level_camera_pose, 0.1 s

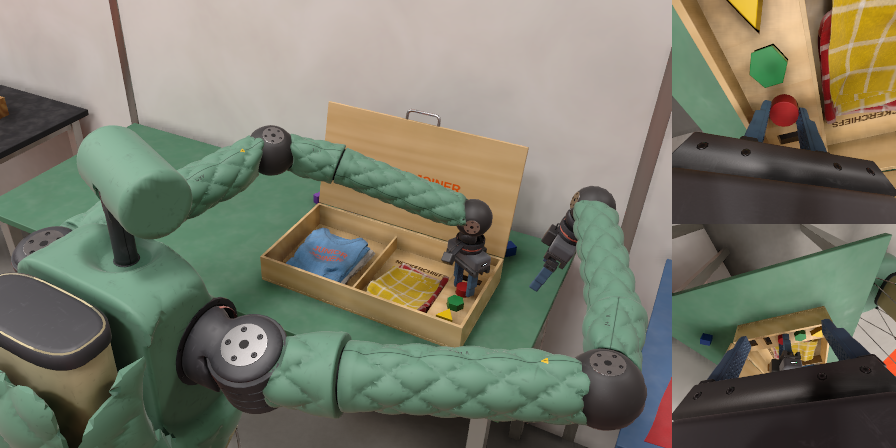R 465 960 1221, -29 94 17, -50 0 -87, 100. L 320 1102 1339, 0 100 0, -51 0 86, 36. Base. Camera 1172, 0 56 83, 100 0 0
R616740555471594517450500413100 L580776585500600500449500586036 B500500500

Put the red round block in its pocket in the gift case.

L580776585500600500449500586051
